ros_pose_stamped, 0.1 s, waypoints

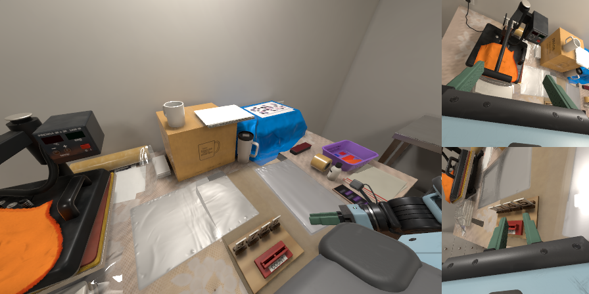R 276 -420 132, 62 59 -52, 28 -78 -56, 28. L 367 398 580, 75 -17 -64, -2 -97 24, 110. Base. Head -29 34. Camera 191 -43 573, 73 -40 -56, -48 -88 0
right_pose: {position: {x: 0.2757, y: -0.4199, z: 0.1321}, orientation: {x: -0.871, y: -0.026, z: -0.363, w: 0.329}}
right_gripper: {position: 0.0283}
left_pose: {position: {x: 0.3675, y: 0.3984, z: 0.5796}, orientation: {x: 0.905, y: 0.038, z: 0.408, w: 0.113}}
left_gripper: {position: 0.1100}
base: {forward: 0.0000, left: 0.0000, turn_left: 0.000}
head: {pan: -0.498, tilt: 0.591}

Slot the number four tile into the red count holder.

right_pose: {position: {x: 0.2921, y: -0.3930, z: 0.1366}, orientation: {x: -0.864, y: -0.205, z: -0.338, w: 0.311}}
left_pose: {position: {x: 0.3678, y: 0.3984, z: 0.5794}, orientation: {x: 0.905, y: 0.038, z: 0.408, w: 0.113}}
base: {forward: 0.0003, left: 0.0004, turn_left: 0.000}
head: {pan: -0.489, tilt: 0.592}
